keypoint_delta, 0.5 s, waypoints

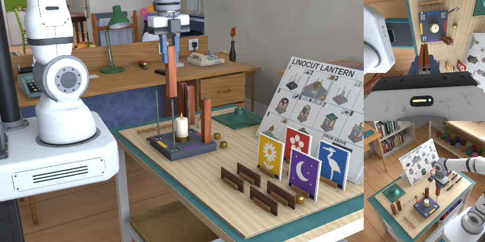R -41 224 1198, 0 100 0, 88 0 47, 24. Base. Camera 1368, -1 33 94, 100 3 0

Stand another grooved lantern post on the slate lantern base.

R501611501510500505491500495
